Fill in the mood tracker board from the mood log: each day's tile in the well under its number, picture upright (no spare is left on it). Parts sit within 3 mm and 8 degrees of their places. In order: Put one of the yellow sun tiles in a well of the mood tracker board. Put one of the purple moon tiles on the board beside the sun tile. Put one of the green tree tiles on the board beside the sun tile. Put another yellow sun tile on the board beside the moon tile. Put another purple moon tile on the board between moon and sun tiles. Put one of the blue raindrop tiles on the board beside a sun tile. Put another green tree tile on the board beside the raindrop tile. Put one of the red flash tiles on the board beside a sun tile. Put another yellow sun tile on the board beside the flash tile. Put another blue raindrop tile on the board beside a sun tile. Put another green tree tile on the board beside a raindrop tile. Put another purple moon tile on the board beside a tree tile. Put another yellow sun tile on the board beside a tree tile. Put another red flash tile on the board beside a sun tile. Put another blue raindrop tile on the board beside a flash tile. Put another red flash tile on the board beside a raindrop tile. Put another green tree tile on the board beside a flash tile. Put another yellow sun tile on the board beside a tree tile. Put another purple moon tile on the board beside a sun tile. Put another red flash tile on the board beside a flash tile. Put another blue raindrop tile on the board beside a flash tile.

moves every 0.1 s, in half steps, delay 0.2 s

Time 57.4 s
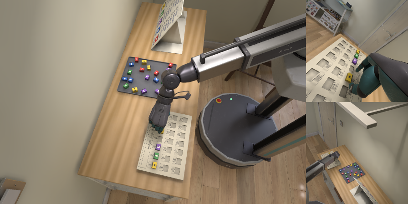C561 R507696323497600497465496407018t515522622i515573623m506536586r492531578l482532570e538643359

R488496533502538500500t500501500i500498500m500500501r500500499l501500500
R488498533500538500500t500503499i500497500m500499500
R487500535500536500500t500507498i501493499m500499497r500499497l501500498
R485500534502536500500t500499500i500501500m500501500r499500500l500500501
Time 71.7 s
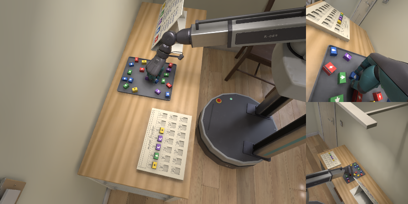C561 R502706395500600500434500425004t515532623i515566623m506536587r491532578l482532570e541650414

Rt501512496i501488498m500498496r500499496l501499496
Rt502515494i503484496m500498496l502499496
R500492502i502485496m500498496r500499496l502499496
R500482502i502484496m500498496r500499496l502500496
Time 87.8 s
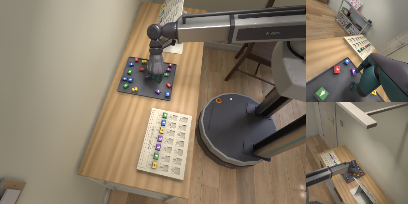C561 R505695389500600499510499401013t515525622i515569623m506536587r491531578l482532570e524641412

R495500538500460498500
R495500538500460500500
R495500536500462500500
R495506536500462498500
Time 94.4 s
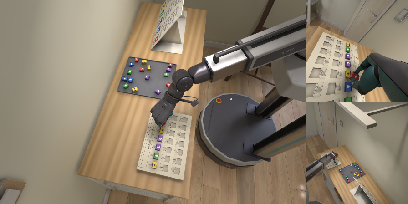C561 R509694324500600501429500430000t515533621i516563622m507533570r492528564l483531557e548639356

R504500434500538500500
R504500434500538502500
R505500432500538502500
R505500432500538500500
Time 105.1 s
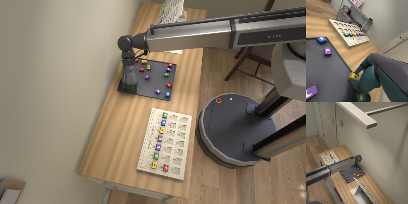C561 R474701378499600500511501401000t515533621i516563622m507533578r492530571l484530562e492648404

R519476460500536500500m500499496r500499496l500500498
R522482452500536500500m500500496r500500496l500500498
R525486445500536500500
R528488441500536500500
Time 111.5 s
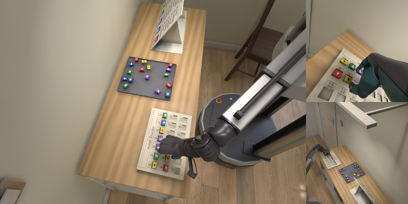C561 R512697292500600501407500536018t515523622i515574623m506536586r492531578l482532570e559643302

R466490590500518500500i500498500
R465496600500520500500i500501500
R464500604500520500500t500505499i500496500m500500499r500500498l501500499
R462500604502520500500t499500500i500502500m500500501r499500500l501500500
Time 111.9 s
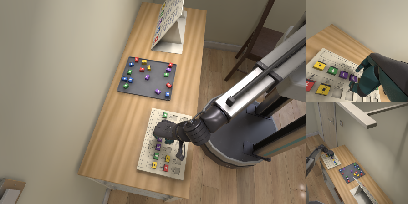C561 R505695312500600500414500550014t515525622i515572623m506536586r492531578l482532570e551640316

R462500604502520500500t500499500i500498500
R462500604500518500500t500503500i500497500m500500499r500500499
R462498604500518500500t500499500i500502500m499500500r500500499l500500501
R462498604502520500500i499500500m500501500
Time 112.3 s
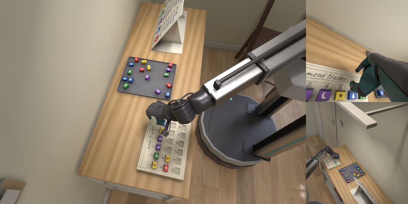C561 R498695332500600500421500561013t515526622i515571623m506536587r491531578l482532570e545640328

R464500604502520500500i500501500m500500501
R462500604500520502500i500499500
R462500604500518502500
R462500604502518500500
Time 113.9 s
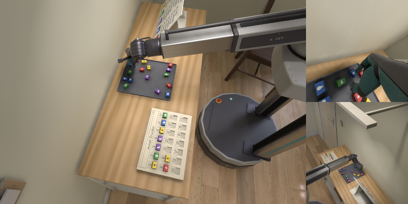C561 R468699417500600500467500594013t515525621i515570623m506536587r491531578l481532570e506644391

R496510518500508500500
R499506510
R499504504
hold
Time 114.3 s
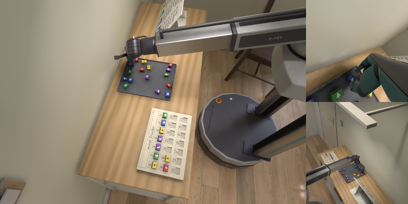C561 R466702423500600500474500597013t515525621i515570623m506536587r491531578l481532570e501647397

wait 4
R502500502
hold
hold
hold
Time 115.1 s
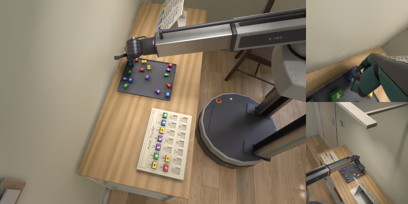C561 R466702423500600500474500597013t515525621i515570623m506536587r491531578l481532570e501648397

R504504502
R506510503500502500500
R504516502
R500518502t500501500i500501500
R500514502t500504500i500498500
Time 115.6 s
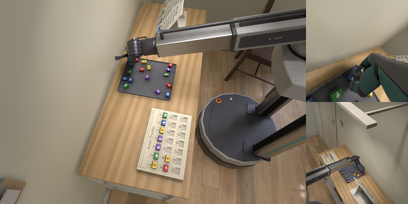C561 R466703423500600500475500597013t515525621i515570623m506536587r491531578l481532570e502648397

R500508502
R500504502t500504500
Rt500503501i500497500
Rt500503501
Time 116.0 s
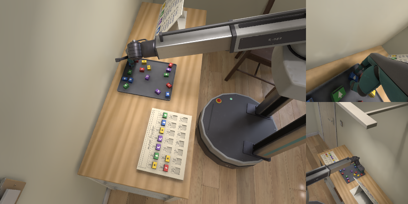C561 R466706423500600500475500597009t515529621i515569623m506536587r491531578l481532570e502651397

Rt500503500i500497500
Rt500505500i500496500
Rt500505499i501495499
Rt500501500i500499500
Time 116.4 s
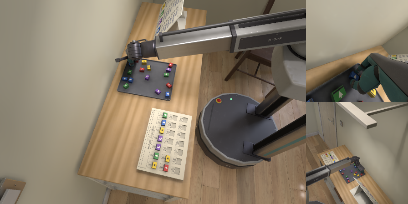C561 R466706423500600500475500597004t515532622i515566623m506536587r491531578l481532570e502651397

Rt501506498i501493499m500500498r500500499l501500499
Rt501512495i501488497m500498496r500499496l502499497
Rt502515494i503484496m500498496l502499496
Ri502485496m500498496r500499496l502499496
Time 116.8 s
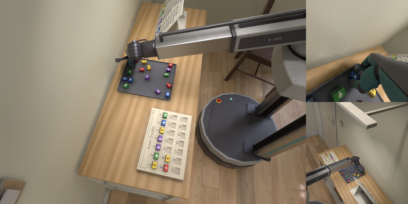C561 R466706423500600500475500597003t515533622i515565623m506536587r491531578l482532570e502651397

Rm500498496r500499496l502500496
Rm500498496r500499496l501500496
Rm500499496r500499496l501499496
Rm500499496r500499496l501499496
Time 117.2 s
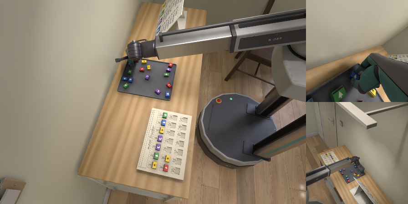C561 R466706423500600500475500597000t515534622i516564622m506534582r491530574l483531565e502651397

R500498502m501499496r500499496l501500496
R500490502m501499496r500499496
R502482500m500499496r500499496
R502472496500496500500m500499496r500500496l500501499
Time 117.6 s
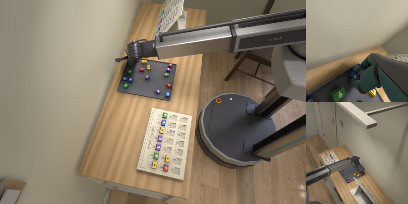C561 R466706423500600500475500597000t515534622i516564622m507533577r492529570l484530560e502651397

R505466491500492500500
R511466475500488500500m500500497r500500497l500500499
R516470458500482500500
R524476441500480500500
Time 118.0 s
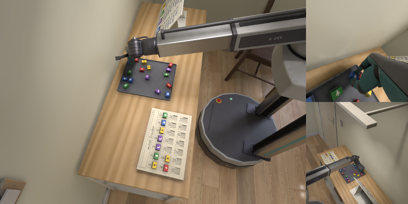C561 R467701422500600501472500596000t515534622i516564622m507531573r492528566l483531557e503646396

R530482427498478500500
R535486416498478500500m500501499r500501498
R536490410500480500500
R536496406500480500500
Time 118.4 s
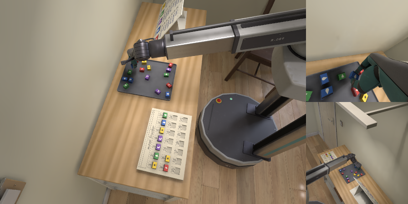C561 R472695409500600500459500591000t515534622i516564622m507532571r492528565l483531556e512642386

R538500406498478500500
R538500408498478500500
R536498408498480498500
R536500408498480498500
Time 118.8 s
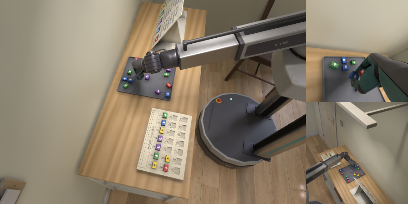C561 R480694389500600501445499583000t515534622i516564622m507533570r492529564l483531556e523640371

R536500408500478500500
R538500408500478500500
R536500406498480500500
R536500408498480500500
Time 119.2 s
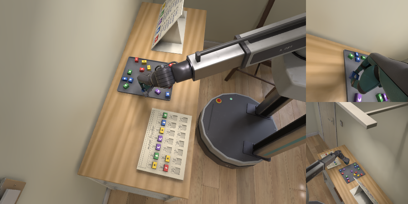C561 R488694368500600501432499574000t515534622i516564622m507533570r492529564l483531556e534640356

R536500408498478498500
R536500408498478498500
R536498408498480500500
R536498408498480500500
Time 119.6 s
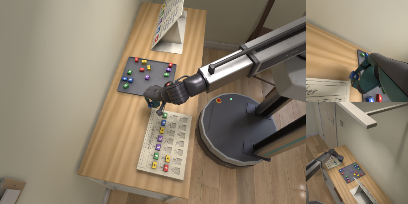C561 R497694347500600501421499562000t515534622i516564622m507533570r492529564l483531556e544640342

R536500406498478500500
R536500406498478498500
R536502410498480498500
R533506416498480500500
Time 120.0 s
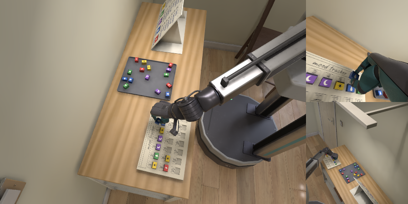C561 R505694326500600501413499549000t515534622i516564622m507533570r492529564l483531556e553640328

R530514425500478500500
R524518441500478500500
R518520454498480500500
R512518469498486498500
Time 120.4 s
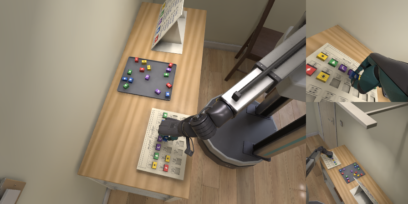C561 R513696305500600502405499532000t515534622i516564622m507533570r492529564l483531556e561642314

R507514481498490498500
R503510490498494500500
R500506498
R500502502
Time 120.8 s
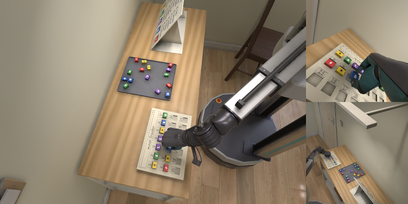C561 R516700299500600502403500523000t515534622i516564622m507533570r492529564l483531556e563644312

hold
hold
R499504504
R499508504
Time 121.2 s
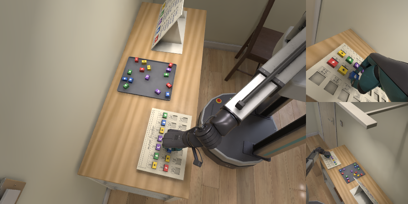C561 R516700298500600501403500522000t515534622i516564622m507533570r492529564l483531556e563645311

R499508504
R499506504t501510497i502489498
R498506502t500504499i500496499r500500499
R498506502t500499500i500500499r500500501
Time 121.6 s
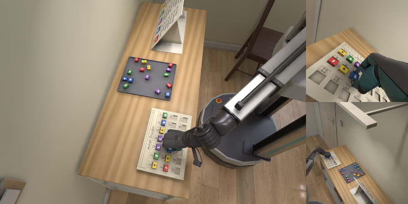C561 R516702299500600501403500522000t515534622i516564622m507533570r492529564l483531556e563646312

Ri500501500r499500500
Rt500500499i500501500r500500499
Rt500500499i500501500r500500499
Rt500497500i500503500
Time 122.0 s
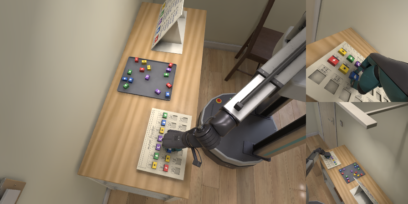C561 R516703299500600501403500522002t515532622i515565623m507533570r492529565l483531556e563647312

Rt500491500i500509500m500500504r500500503l500500503
Rt500490500i500510500m500501506r500501506l499500508
Ri500507500m499502511l499500507
Ri500502500m500501506l499501509
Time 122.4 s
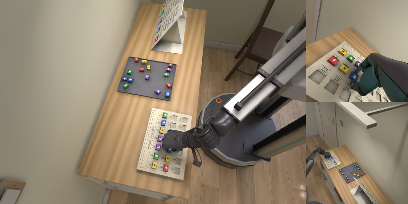C561 R516703299500600501403500522010t515527622i515570623m507533572r492529567l483531558e563647312

R500496502m500500507r499501503l500501506
R500486502i500498500m500501506r499501503l500502504
R498478504r499501503l501501502
R495474509r500501503l501501502
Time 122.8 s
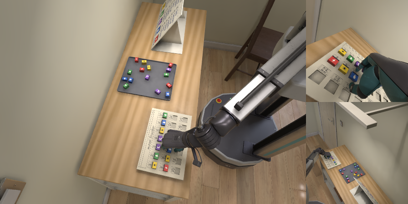C561 R516702299500600501403500522018t515522621i516575623m507534583r492530573l482531567e563646312

R491476521500502500500t500503501i499498500m499502502r500501504l501501503
R483478536t500501500i500499500
R475482553t500506499i500494499m500501500r500499500l501500501
R467488568500502500500t500501500i500498500m500500501r499500500l500500501
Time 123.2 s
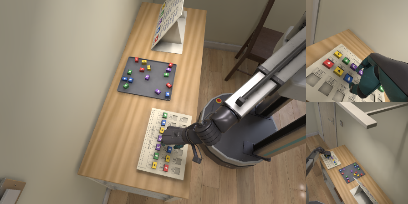C561 R515697302500600501403500523017t515522622i515573623m506536586r492531577l482532569e563643313

R461492580t500503500i500497500r500500499
R458496589t501507498i501494499m500499498r500499497l501500498
R456500593498502500500t500500501i500501500m500501500r501500500l501500501
R456500593t500502500i500498500m500500499r500500499l501500501
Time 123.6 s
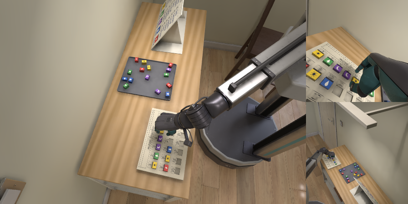C561 R508695317500600501403500524012t515525622i515569623m506536587r491531578l481532570e557640325

R456500593t500505499i500495499m500499498r500500498l501500499
R455498595502502500500t499498500i499502500m500500501r499500500l500501501
R455500595
R456500593500502502500
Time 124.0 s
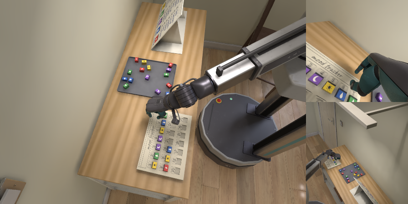C561 R498695337501600500403501525005t516530621i516564622m506536585r492531577l482532569e549640342

R456500593t500497501
R456498593
R456500593502502500500
R458500593
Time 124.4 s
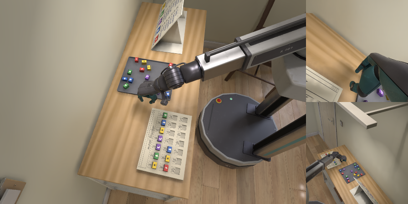C561 R487695360500600500403500526013t515525622i515570623m506536587r491531578l481532570e539640362

R457500595500502500500
R456498593
R456498593500502502500
R456500593
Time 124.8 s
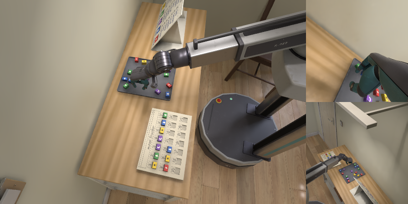C561 R479695377501600500404501527014t515525622i515570623m506536587r491531578l481532570e532640375

R458506589502502502500
R461518582500504500500
R469524569
R474522557
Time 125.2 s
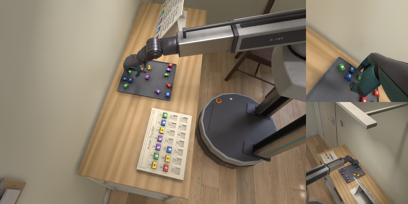C561 R469696397500600500404500528014t515525622i515570623m506536587r491531578l481532570e523641391

R482518542
R488514527
R494510517502502502500
R497508510
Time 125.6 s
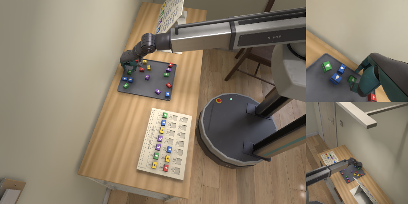C561 R464700407500600500404501529014t515525622i515570623m506536587r491531578l481532570e517645401

R499504504500500500500
R500500502
hold
hold
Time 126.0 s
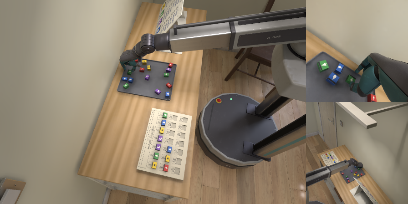C561 R464702409500600500404500529014t515525622i515570623m506536587r491531578l481532570e516647403

R502500500500498500500
R504502501500496500500
R504506501500496500500
R504508501
R502512500
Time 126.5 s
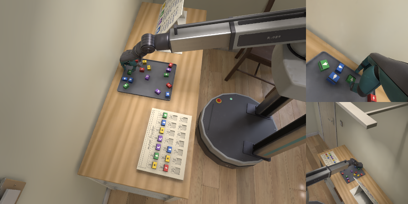C561 R464702409500600500404500528014t515525622i515570623m506536587r491531578l481532570e516647403

R500516502t500503500i500502500
R500516502t500506500i500498500
R500510502t500506500
R500504502t500505500i500498500
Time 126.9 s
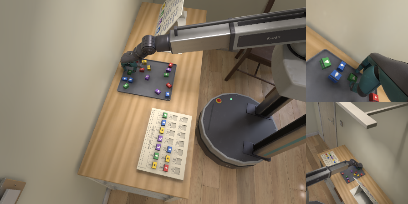C561 R464705409500600500404500527013t515525622i515570623m506536587r491531578l481532570e517649403

Rt500505500i500498500
Rt500505500i500498500
Rt500505500
Rt500504500i500497500
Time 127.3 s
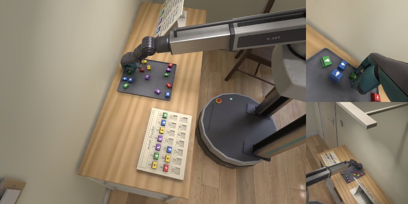C561 R464706409500600500404500527006t515532622i515568623m506536587r491531578l481532570e517651403

Rt500503499i500498500l501500500
Rt501508497i501492499m500499497r500499497l501499498
R500492502t501513494i502486497m500498496r501499496l502499496
R500482500i502485497m500498496
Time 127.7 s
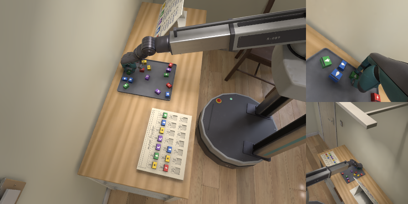C561 R464706409500600500404500527002t515535622i515567623m506536586r491531578l482532570e517651403

R502472496t501515494i502483496m500498496r500499496l502500496
R505466491m500498496r500499496l502499496
R513466477i502484496m500499496r500499496
R523470461500498500500t502515494m501499496r500499496l501499496
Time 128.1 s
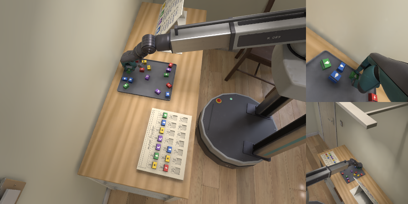C561 R465702408500600500404500527000t515536622i515565623m506534582r492530574l483531565e517648403

R531476444m501499496r500499496l501499496
R539480428m500499496r500499496
R545486419m500499496r500499496l500500498
R548490411500498500500m500499496r500499496
